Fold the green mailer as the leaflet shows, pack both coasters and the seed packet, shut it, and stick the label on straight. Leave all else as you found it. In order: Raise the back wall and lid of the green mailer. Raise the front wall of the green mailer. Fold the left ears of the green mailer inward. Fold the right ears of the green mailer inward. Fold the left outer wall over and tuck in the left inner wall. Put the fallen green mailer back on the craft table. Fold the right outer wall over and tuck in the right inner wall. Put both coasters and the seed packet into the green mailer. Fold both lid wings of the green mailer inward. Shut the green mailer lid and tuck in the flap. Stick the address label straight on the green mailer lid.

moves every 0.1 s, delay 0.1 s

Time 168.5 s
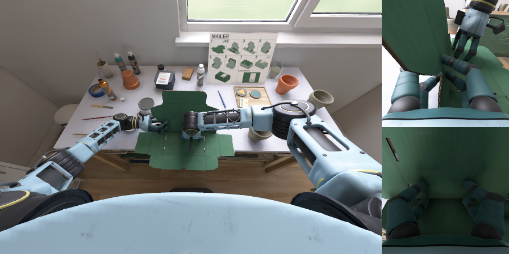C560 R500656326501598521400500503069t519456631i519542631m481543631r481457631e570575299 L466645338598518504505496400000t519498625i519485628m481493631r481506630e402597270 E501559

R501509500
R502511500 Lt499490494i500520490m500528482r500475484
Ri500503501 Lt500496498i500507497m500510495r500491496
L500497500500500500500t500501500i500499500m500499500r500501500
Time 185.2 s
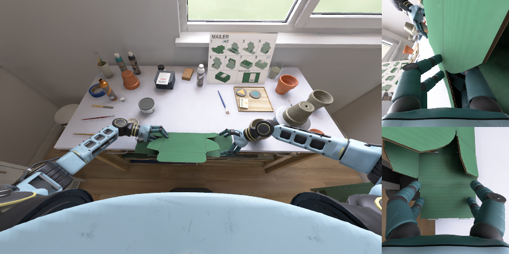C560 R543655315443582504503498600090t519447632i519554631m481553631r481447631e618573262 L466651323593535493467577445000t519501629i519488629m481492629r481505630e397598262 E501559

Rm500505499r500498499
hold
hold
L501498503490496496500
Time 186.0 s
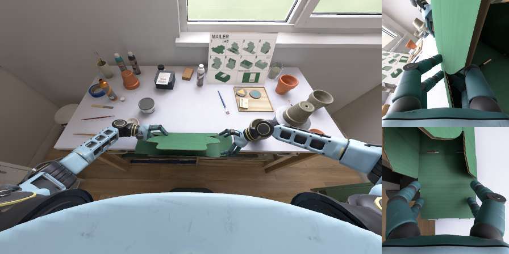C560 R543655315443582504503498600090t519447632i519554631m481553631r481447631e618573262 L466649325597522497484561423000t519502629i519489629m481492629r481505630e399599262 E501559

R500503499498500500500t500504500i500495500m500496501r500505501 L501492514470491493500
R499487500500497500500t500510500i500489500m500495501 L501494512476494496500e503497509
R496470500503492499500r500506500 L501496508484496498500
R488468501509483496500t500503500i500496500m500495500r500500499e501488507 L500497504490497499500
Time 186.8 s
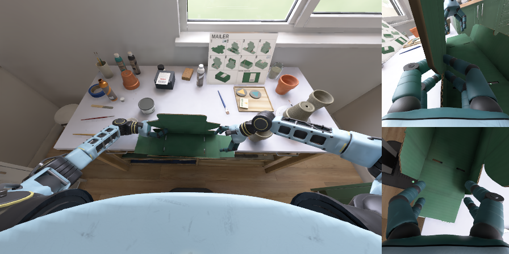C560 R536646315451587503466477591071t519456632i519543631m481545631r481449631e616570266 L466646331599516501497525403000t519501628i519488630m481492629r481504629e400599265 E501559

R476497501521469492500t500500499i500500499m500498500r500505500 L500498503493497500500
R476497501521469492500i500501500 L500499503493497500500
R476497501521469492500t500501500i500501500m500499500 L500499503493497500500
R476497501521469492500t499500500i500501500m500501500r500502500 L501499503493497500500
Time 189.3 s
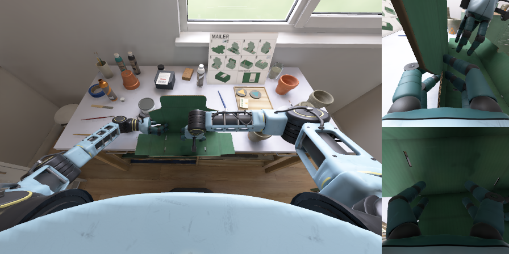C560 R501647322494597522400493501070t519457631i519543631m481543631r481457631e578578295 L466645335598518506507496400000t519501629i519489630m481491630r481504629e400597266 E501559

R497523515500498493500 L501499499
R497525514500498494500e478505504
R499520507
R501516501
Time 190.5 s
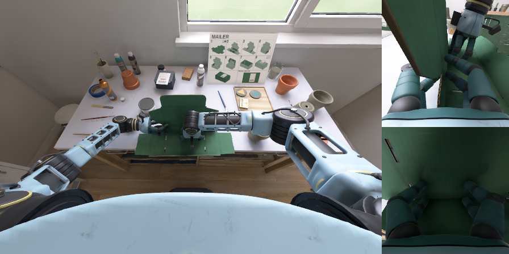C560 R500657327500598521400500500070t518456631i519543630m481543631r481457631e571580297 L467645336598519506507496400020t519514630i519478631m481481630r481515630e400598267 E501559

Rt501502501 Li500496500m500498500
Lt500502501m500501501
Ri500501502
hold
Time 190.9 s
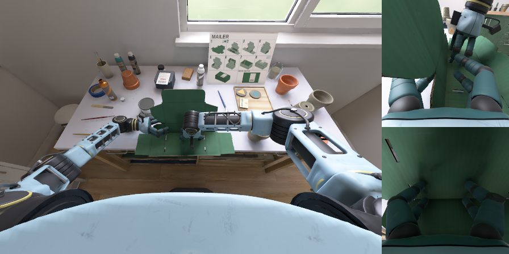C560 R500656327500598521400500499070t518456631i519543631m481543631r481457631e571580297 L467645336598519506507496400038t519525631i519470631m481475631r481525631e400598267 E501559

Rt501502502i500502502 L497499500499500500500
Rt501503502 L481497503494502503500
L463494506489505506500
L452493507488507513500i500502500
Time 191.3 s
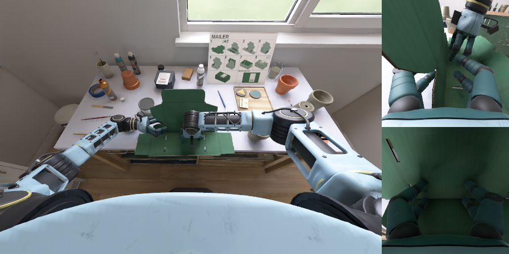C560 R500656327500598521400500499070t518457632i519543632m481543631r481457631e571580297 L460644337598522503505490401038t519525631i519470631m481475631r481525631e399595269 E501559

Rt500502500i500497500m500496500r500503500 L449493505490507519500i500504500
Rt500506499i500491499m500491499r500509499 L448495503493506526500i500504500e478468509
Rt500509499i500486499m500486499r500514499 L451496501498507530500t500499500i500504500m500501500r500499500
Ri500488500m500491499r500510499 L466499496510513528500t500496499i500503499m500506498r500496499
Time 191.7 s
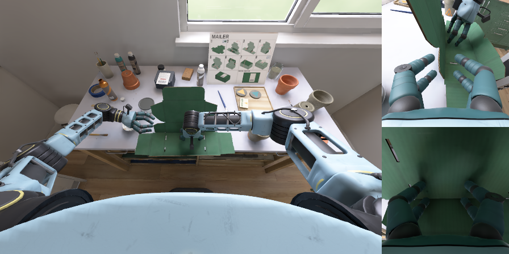C560 R500656327500598521400500499070t518456631i519542630m481536631r481463631e571580297 L442643338587548492501482402034t519525631i519474631m481475631r481525631e392585272 E501559

Rt500507500i500492500m500498500r500503500 L483501491521520523500t500499500i500502500m500501500r500499500
Rt500506501i500494501m500504501r500497501 L495503488528525518500
Rt500505501i500495501m500506501r500494501 L499503487529526516500r500501501
Rt500504501i500496501m500506500r500494500 L499503487529526516500t500501500
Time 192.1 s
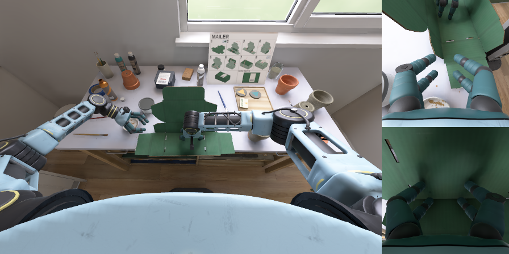C560 R500657327500598521400500500070t518456630i519542630m481535631r481465631e571580297 L437644334569572490476509403031t519523631i519476631m481477631r481524631e386579269 E501559

Rt501503501i500497501m500505500r500495500 L499503487529527516500
Ri500498501m500504500r500496500 L499504487528528515500
Rt501502501m500503500 L500504488526529515500
Ri500499501r500498500 L501505489521532515500
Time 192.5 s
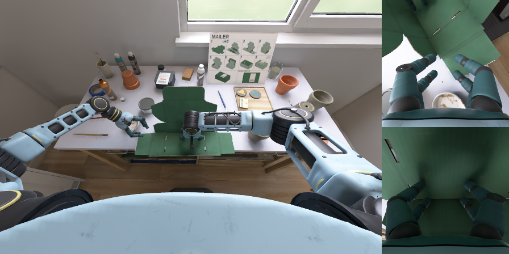C560 R500657327500598521400500499070t518456630i519542630m481540631r481460631e571580297 L435646329551586497441533426032t519524631i519476631m481476631r481524631e381575264 E501559

Rm500502500r500498500 L502506490516534517500
L502507492513536518500e503498509
L502507492512536518500
L502507492511536518500
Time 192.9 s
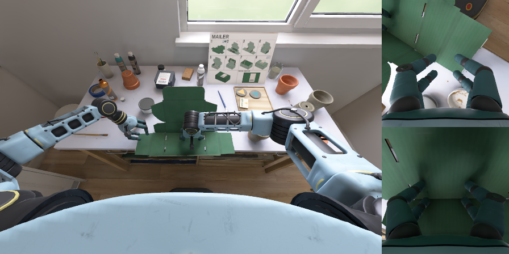C560 R500656327500598521400500499070t518456630i519542630m481541631r481459631e571580297 L435649326530595497410527466032t519524631i519476631m481476631r481524631e382574265 E501559

L502506492511534517500
L502504494507523512500
Ri500500501 L502502497504511506500
hold
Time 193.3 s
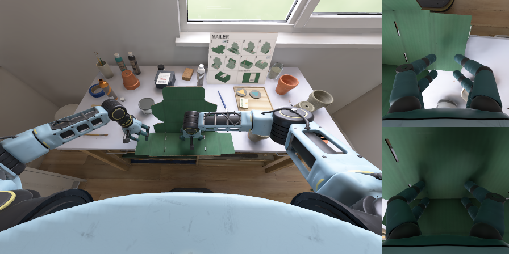C560 R500656327500598521400500499070t518456630i519542630m481541631r481459631e571580297 L435651324514599500401514498032t519524631i519476631m481476631r481524631e383574267 E501559

hold
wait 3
L501500501
hold
hold
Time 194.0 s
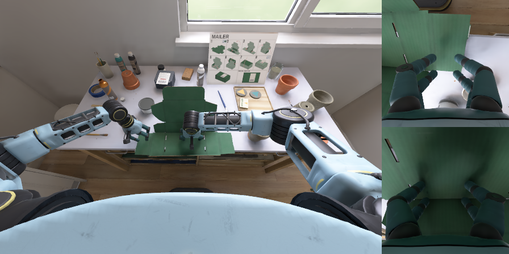C560 R500656327500598521400500499070t518456630i519542630m481541631r481459631e571580297 L435651324514599500401514499032t519524631i519476631m481476631r481524631e383574267 E501559

L501500500
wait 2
L500500522
L499500544
L500501560500499496500
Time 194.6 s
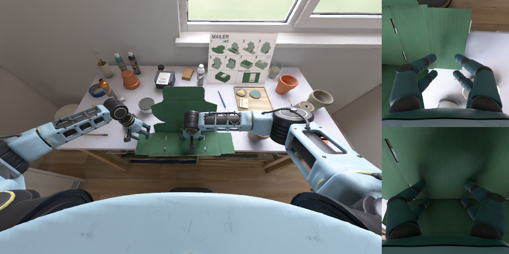C560 R500656327500598521400500499070t518456631i519542630m481541631r481459631e571580297 L435651331514599500401514499032t519524631i519476631m481476631r481524631e386576271 E501559

L502502562500499492500
L506503554501500486500
L512503542501500482500
L518503524502500480500
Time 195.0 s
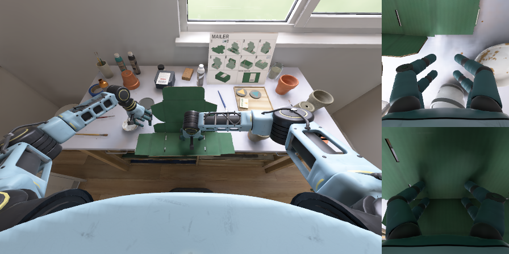C560 R500656327500598521400500499070t518456631i519543630m481541631r481459631e571580297 L437652350529596499404529498032t519524631i519476631m481476631r481524631e396581281 E501559

L522502507502499481500
L518502488504499485500
L511502472507500489500
L504501458512500495500e462493457
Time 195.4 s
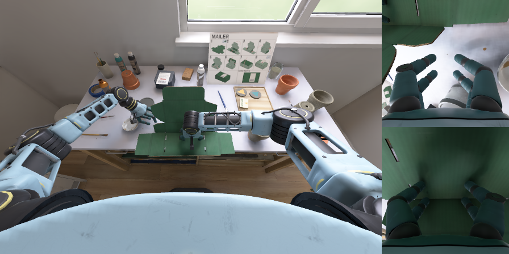C560 R500656327500598521400500499070t518456631i519543630m481541631r481459631e571580297 L444652349547588503412547499032t519524631i519476631m481476631r481524631e395584277 E501559

L503500450516500500500
L505499449518500503500
L508499453518500504500
L514498463513500503500
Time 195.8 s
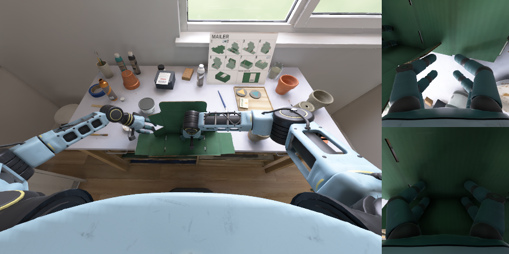C560 R500656327500598521400500499070t518456631i519542630m481541631r481459631e571580297 L445652332545587523411544509031t519524631i519476631m481476631r481524631e382577261 E501559

L520498472507500502500
L527499484503500501500
L532500492500500500500
L537501498495501498500i500499501
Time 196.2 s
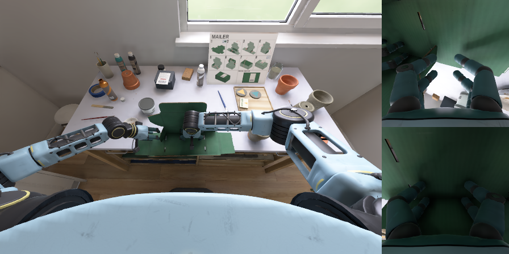C560 R500656327500598521400500499070t518456631i519543630m481541631r481459631e571580297 L453652325543586528410542511031t519524631i519477631m481476631r481524631e381578258 E501559

L539501502490501496500
L536502503487501495500
L531502504486501495500
L520501502490501496500m500496501
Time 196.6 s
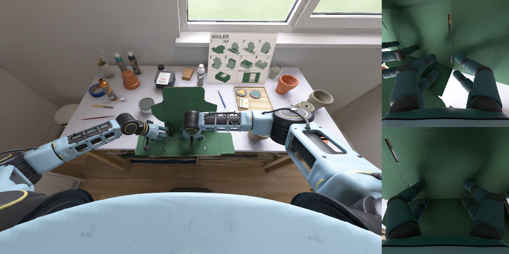C560 R500656327500598521400500499070t518456631i519542630m481541631r481459631e571580297 L466653325548586516412548506032t519524631i519476632m481478631r481524631e388585265 E501559

L510500501i500500499m500496500
L503500500m500496500
hold
hold
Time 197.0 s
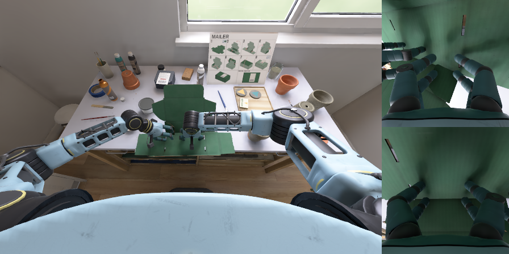C560 R500656327500598521400500499070t518456631i519543630m481541631r481459631e571580297 L468653326550586512413550504032t519524631i519476631m481475631r481524631e389586267 E501559

hold
L497500499498500501500
L477500495493500503500
L455500491488499506500m500500501
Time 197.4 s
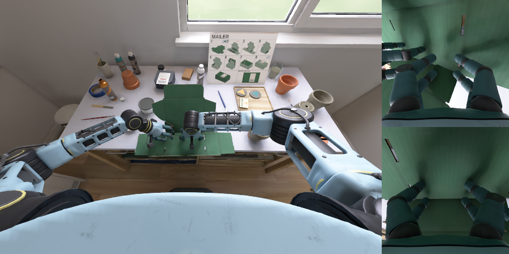C560 R500656327500598521400500499070t518456631i519543630m481541631r481459631e571580297 L466653325549587509413549503032t519524631i519476631m481474631r481524631e388585267 E501559

L441499487489499511500m500501501
L439497482493499516500
L444496471499500519500m500502500
L453496458502500519500
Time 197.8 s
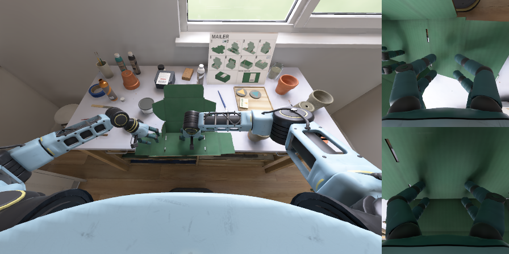C560 R500656327500598521400500499070t518456631i519543630m481541631r481459631e571580297 L444652318534594502406534498032t519524631i519476631m481475632r481524631e381576261 E501559

L469497445504500515500
L485498436505500509500
L497500429505500502500
L505501428505501497500
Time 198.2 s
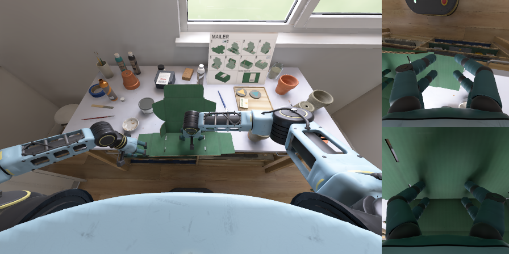C560 R500656327500598521400500499070t518456631i519543630m481541631r481459631e571580297 L436651297521597509402521499032t519524631i519476631m481476632r481524631e373562249 E501559

L520505444508501493500
L533507467511502491500
L532507496509502492500
L521505519504501495500
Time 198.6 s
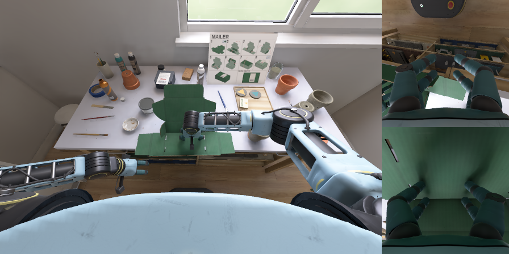C560 R500656327500598521400500499070t518456631i519543630m481541631r481459631e571580297 L445653283530594519405529504032t519524631i519476631m481476632r481524631e372559245 E501559

L508503536499500498500
L502501543496500499500
L502499540495500499500
L506498533495500499500
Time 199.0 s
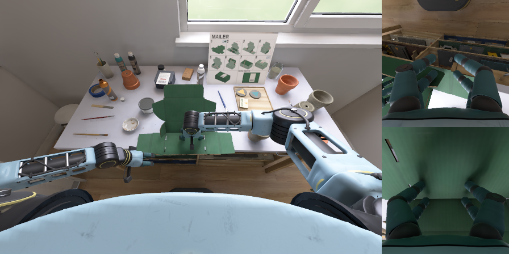C560 R500656327500598521400500499070t518456631i519543630m481541631r481459631e571580297 L447654296532593516405532503032t519524631i519476631m481476631r481524631e374566249 E501559

L511498522497501498500m500500499e507513515
L517498512499501496500
L524498503500501492500
L529498498500501489500
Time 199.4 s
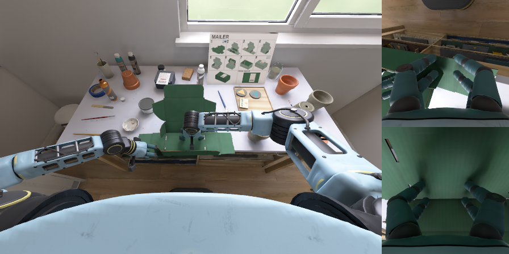C560 R500657327500598521400500499070t518456631i519543630m481541631r481459631e571580297 L452654302537592514407537503032t519524631i519476631m481478630r481524631e377571253 E501559

L534498499500502488500m500497501
L535499503501502489500
L533500506m500496501
L528500507500500497500m500496501
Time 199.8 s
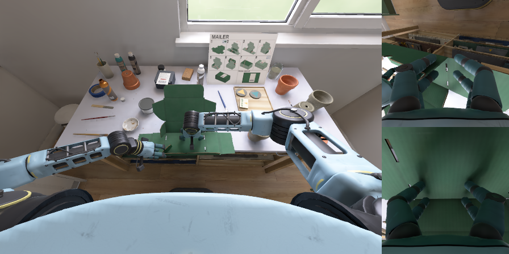C560 R500657327500598521400500499070t518456631i519543630m481541631r481459631e571580297 L464653302549586513413549505032t519524631i519476631m481478631r481524631e379576256 E501559

L519499506i500500501m500496501
hold
Li500499501
hold
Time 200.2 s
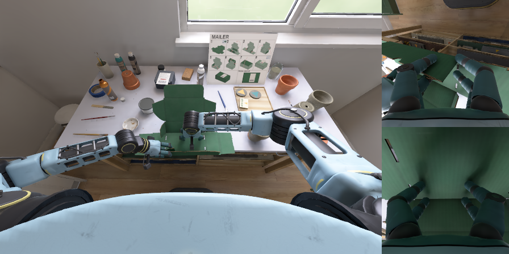C560 R500657327500598521400500499070t518456631i519542630m481541631r481459631e571580297 L468653304550586513413549505032t519525631i519477631m481475631r481524631e382580258 E501559

hold
L482500500500500502500i500498501
L462500499500499504500t499505500i500491501m500492500r500506500
L447499498501499508500t500517500i500479499m500480499r500517500
L444497496503498510500t500515500i500478498m500479498r500516500
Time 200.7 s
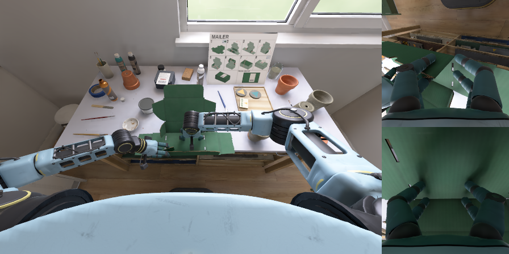C560 R500657327500598521400500499070t518456631i519543630m481541631r481459631e571580297 L460653303547587513412547504040t518527631i519471632m481471632r481526631e377573254 E501559

L445494492511497514500i500482497m500488499
L449492487520496516500i500494499m500498500
L458495481525495515500i500503501m500503501
L468500477526495513500i500506501
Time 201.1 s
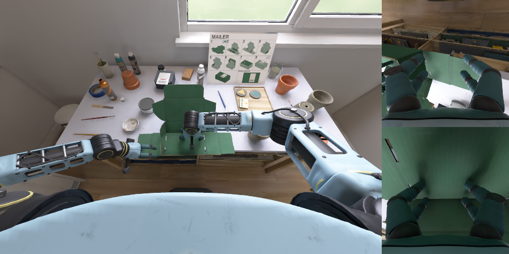C560 R500657327500598521400500499070t518456631i519543630m481541631r481459631e571580297 L440651300530590530405530507071t519540631i519453630m481457631r481540631e372557245 E501559

L475506474527495511500i500505501m500502500
L478511474528495511500i500503500
L483518477529493510500
L488529482531492509500
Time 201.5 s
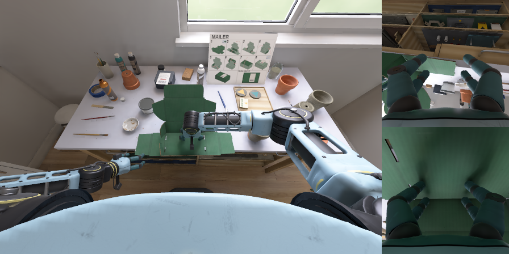C560 R500657327500598521400500499070t518456631i519543630m481541631r481459631e571580297 L429654292515579560401512508065t519540631i519459631m481459631r481540631e372557242 E501559

L493539491531491508500
L497545501528491507500e525576500
L500538506521493505500
L502523506512496503500
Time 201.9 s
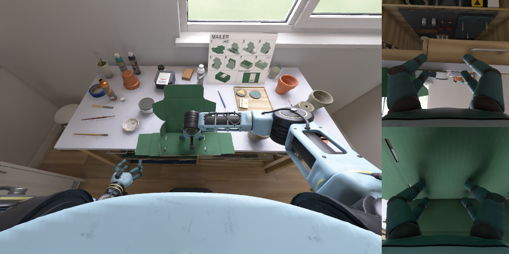C560 R500657327500598521400500499070t518456631i519543630m481541631r481459631e571580297 L425667291501553585400502500065t519540631i519459631m481459631r481540631e379580241 E501559

hold
hold
hold
hold
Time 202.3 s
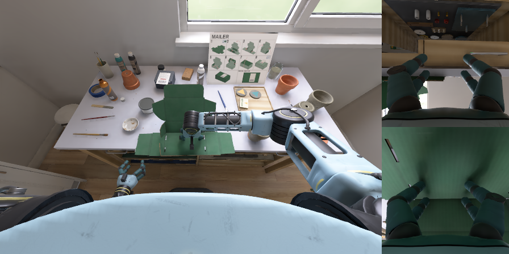C560 R500656327500598521400500499070t518456631i519543630m481541631r481459631e571580297 L426670292498547588400500498065t519540631i519459631m481459631r481540631e381584241 E501559

hold
hold
L500500501
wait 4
Le501501490
Le501502480
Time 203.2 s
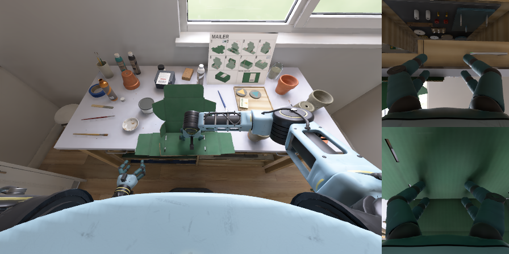C560 R500656327500598521400500499070t518456631i519543630m481541631r481459631e571580297 L425670292498547588400500498065t519540631i519459631m481459631r481540631e381584240 E501559

Le502502472
Le503502470
Le505502468
Le508503467
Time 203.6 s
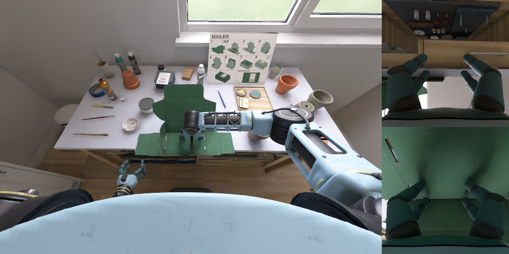C560 R500656327500598521400500499070t518456631i519543630m481541631r481459631e571580297 L426671292498547588400500498065t519540631i519459631m481459631r481540631e382584230 E501559

Le511504464
Le514504462
Le518505459
Le524506457
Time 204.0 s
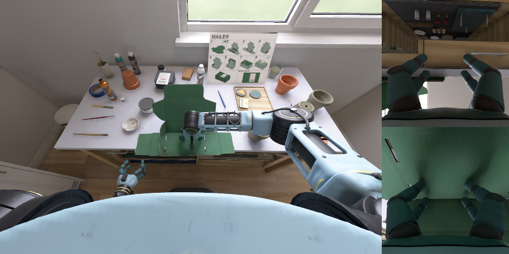C560 R500657327500598521400500499070t518456631i519543630m481541631r481459631e571580297 L426671292499547588400500498065t519540631i519459631m481459631r481540631e386586217 E501559

Le530507455
Le536507455
L499499500e541508458
Le545508462
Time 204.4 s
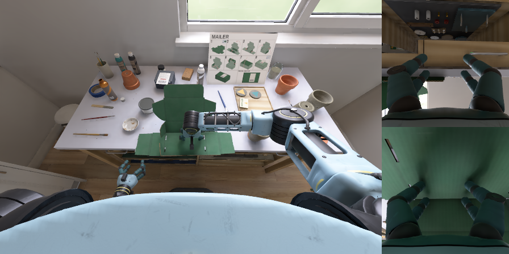C560 R500657327500598521400500499070t518456631i519543630m481541631r481459631e571580297 L426670292499547588400500498065t519540631i519459631m481459631r481540631e398588201 E501559

R502511499501500500500 Le547508468
L500500501500499501500e544508476
L500500508e534510487
L499499516e524512497
